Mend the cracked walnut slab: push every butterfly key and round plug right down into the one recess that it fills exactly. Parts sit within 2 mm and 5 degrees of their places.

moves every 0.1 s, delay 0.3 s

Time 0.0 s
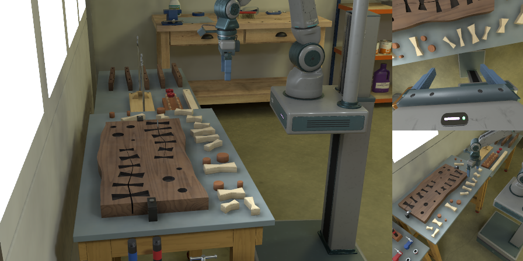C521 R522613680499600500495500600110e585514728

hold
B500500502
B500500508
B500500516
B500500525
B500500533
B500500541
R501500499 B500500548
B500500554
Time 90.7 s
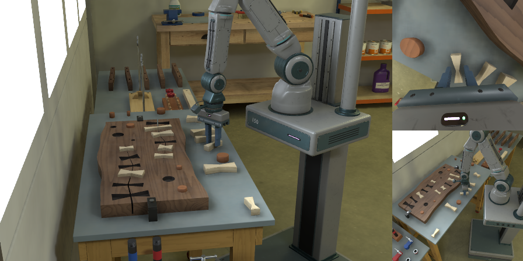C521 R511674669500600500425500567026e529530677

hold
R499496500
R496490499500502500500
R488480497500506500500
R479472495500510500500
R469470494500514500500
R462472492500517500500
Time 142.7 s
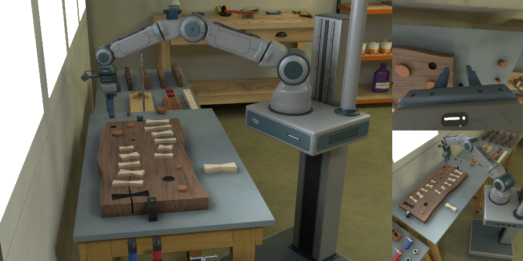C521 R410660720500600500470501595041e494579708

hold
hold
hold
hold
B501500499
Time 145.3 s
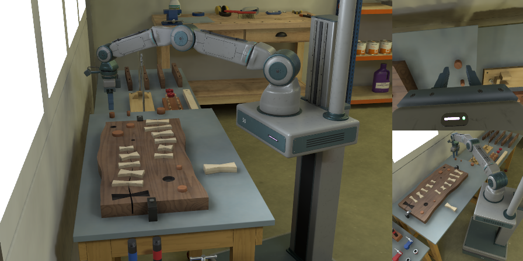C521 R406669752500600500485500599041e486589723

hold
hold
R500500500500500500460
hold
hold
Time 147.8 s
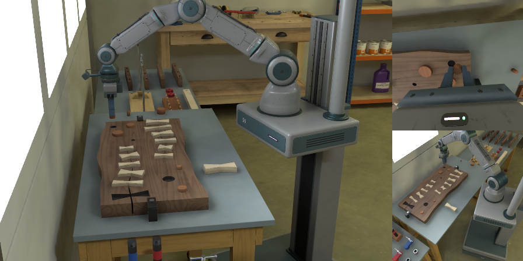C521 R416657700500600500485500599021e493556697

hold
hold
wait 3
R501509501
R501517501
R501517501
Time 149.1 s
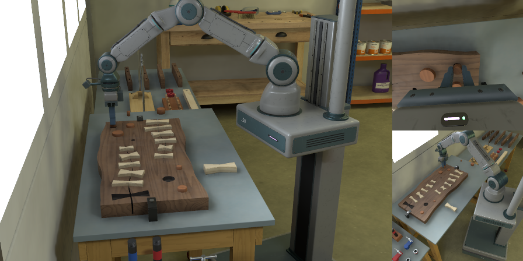C521 R416664698500600499485500599021e491559696

hold
R500506500
hold
R501497500
R500490500
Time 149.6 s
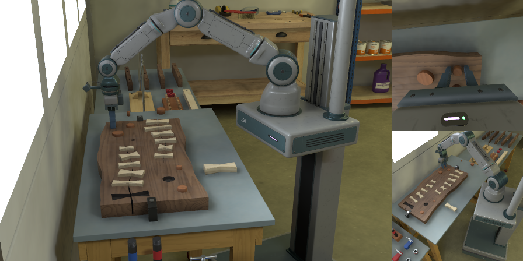C521 R416667698500600499485500599031e490561696

R500482500
R500485500
hold
hold
R500500500500500500469
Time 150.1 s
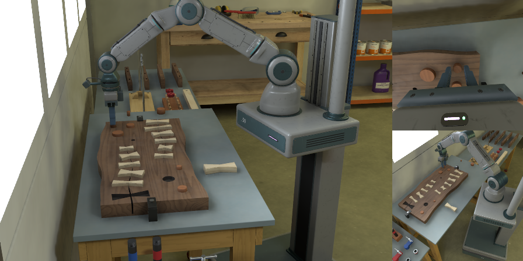C521 R416662698499600499485500599031e492558696

hold
hold
hold
R500501500
R500504500
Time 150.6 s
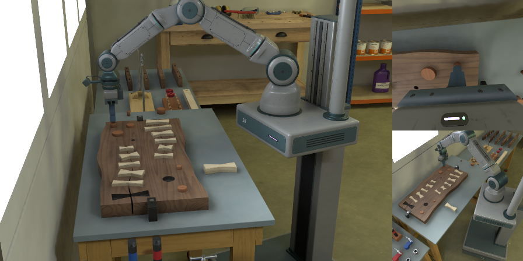C521 R416662698499600499485500599000e492558696

R500508500
R500511500
R501512500
R501518500
R501520500
R501517500
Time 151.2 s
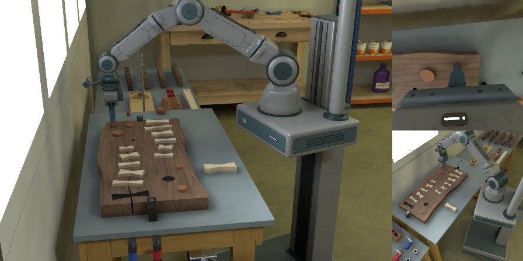C521 R416664698499600499485500599000e491559696

hold
hold
R501507500
R501498500
R501494500
R501491501500500500510
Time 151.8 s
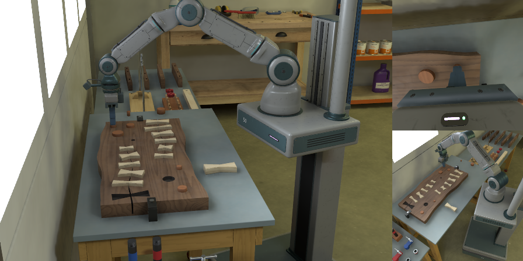C521 R416665698499600500485500599000e490560696

R501491506500500500508
R501493514500500500510
R503496528
R505498540500500500513
R505500549
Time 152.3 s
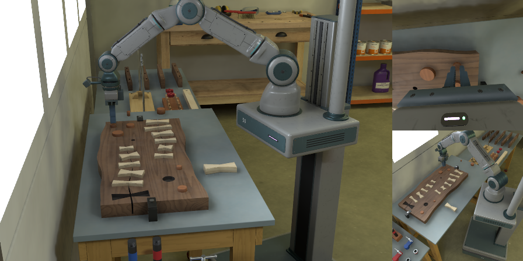C521 R417662699500600500485500599007e492557697

R506500551
R506501552
R507501553
R506501553
R506501552
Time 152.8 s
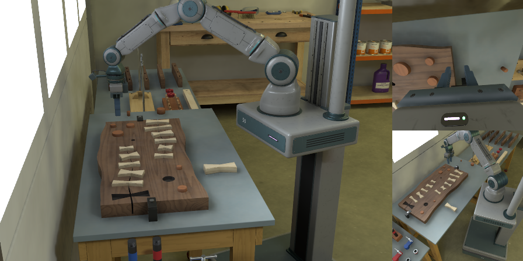C521 R419661722499600500485500599032e494558710

R506505550
R506508545
R504507533
R502505520
R501503509
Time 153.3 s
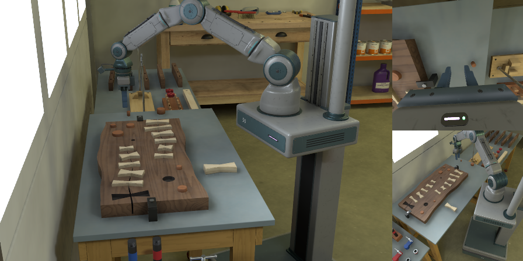C521 R422663749500600500485500599032e496564723

hold
hold
hold
hold
hold
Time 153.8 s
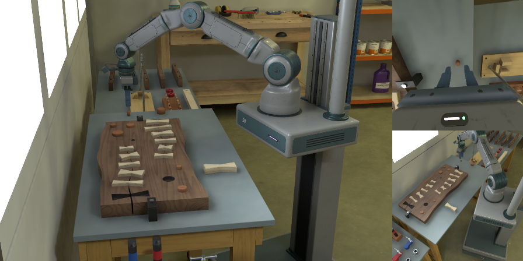C521 R423665757499600500485500599032e496567726

hold
R499510500
R499520501
R499523501500500499500
R500517500
R500510499
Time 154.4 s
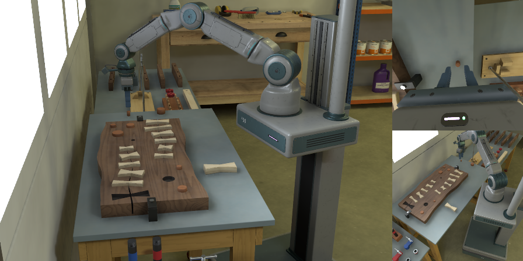C521 R423669757500600500485500599032e495569727

R500505500
R500502500
hold
hold
R500499500500500500468
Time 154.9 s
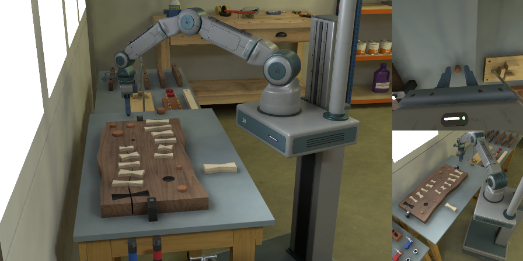C521 R423674757500600500485500599032e493573727

hold
hold
R500500500
hold
R500496498
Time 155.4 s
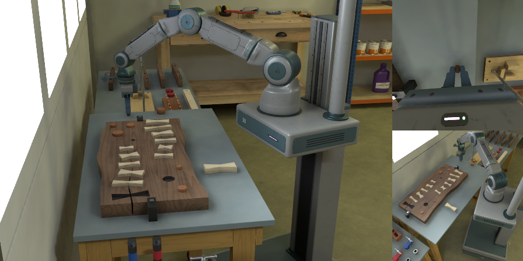C521 R423674757500600500485500599013e493573727

R501490495
R503479486e507480494
R505472475e509471489
R506469463
R508472454500500500500
R509480450
R509488450
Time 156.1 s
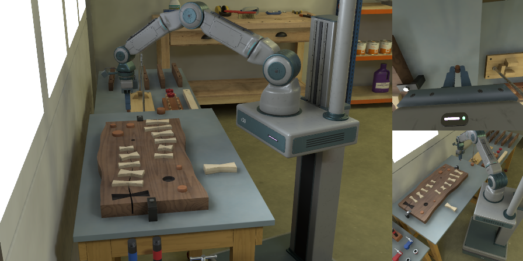C521 R424665750500600500485500599013e497561722

R508495451
R508498450
R509500450
R509500450
R509500450
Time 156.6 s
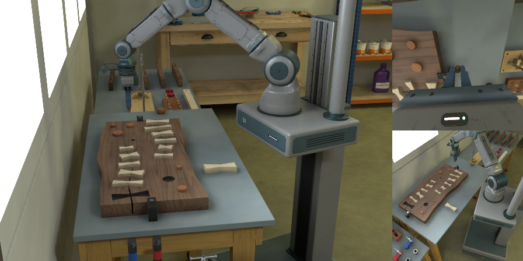C521 R428657724500600500485500599013e500549708

R508499450
R509500450500500500500
R508500451
R508500451
R508501451
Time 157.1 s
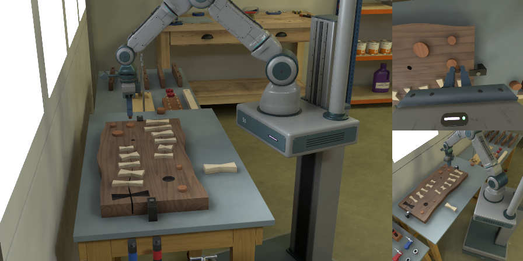C521 R433657697500600500485500599013e502543695

R508503453
R508505457
R506505468
R503504480
R501502492
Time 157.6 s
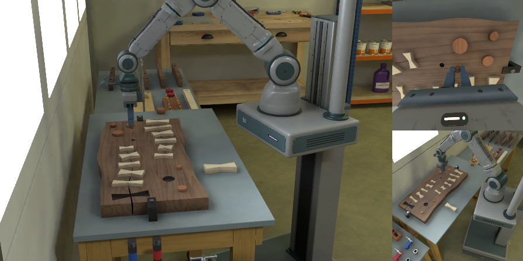C521 R438658672500600500485500599013e503542681

R500500498
hold
hold
hold
hold
hold
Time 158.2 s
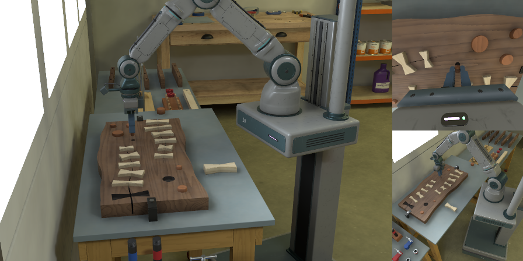C521 R439659664500600500485500599013e503542679

R500506500
R501511500
R501512500
R500509500
R500507500
R500507500
R500507500
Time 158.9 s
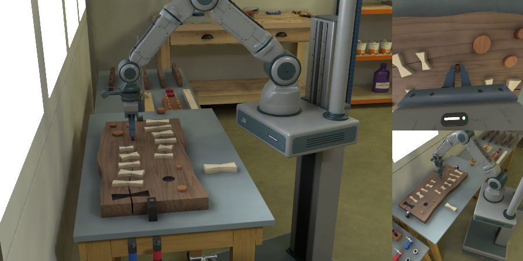C521 R439664664500600500485500599013e501545678

R500508500500500500510
R500506500
hold
hold
R500498500
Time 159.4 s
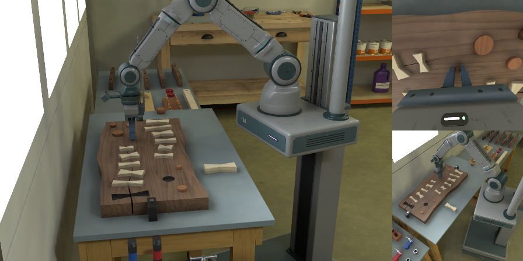C521 R439667664500600500485500599023e500546678

R500490500
R500483500500500500477
R501486500
hold
hold
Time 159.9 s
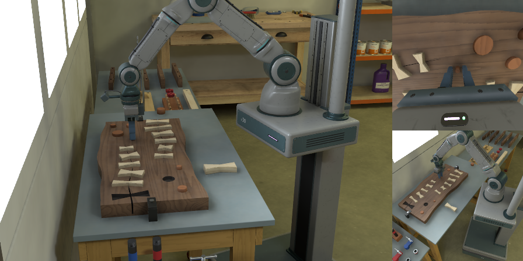C521 R439663664500600500485500599014e501544678

R500501500
R500504500
R500508500
R500510500
R500510500
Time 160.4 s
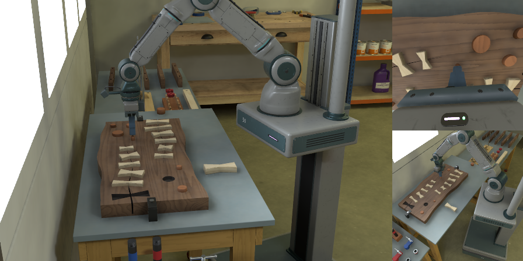C521 R439663664500600500485500599000e502544678

R501514500
R501516500
R501515500
hold
hold
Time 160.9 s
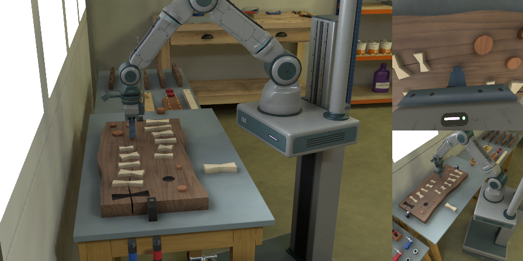C521 R439665664499600500485500599000e500545678

R501506500
R500498500
R500494500
R501491501500500500511
R502491507
R502492514500500500527
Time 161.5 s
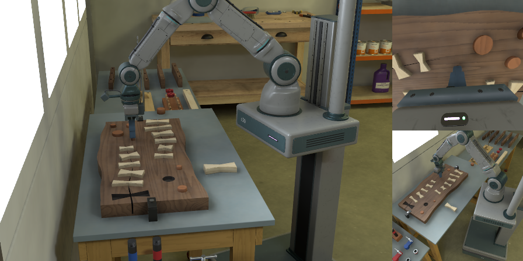C521 R439664664500600500485500599000e501545678

R505495527
R507499538500500500522
R508500547
R509500550e506494530
R510500551
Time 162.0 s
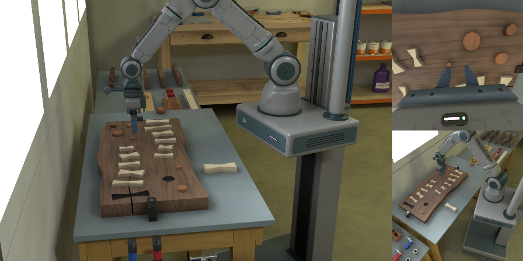C521 R441661675500600500485500599055e503542684

R510500552
R510500552
R509500551
R509500551
R509500551
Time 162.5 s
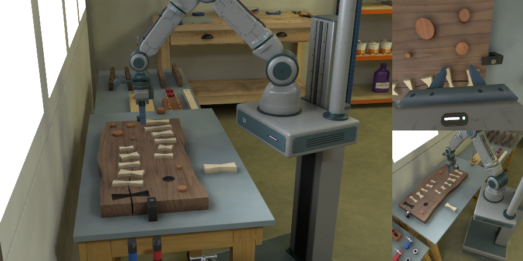C521 R446661702500600500485500599055e507539699

R510500551
R510500551
R509500551
R509500551
R509501552
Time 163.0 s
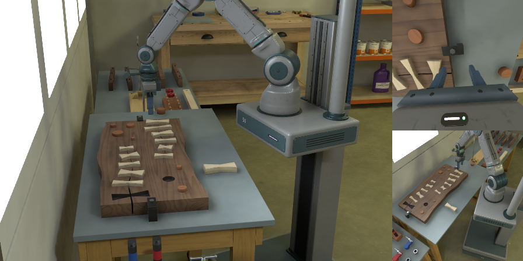C521 R451661729500600500485500599055e510540713

R510502551
R509505548
R508507543500500500500
R506508532
R503505520
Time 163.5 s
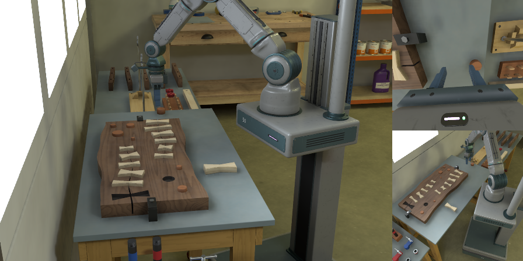C521 R455662756500600500485500599055e513544727

R501503509
hold
R500500500
hold
hold
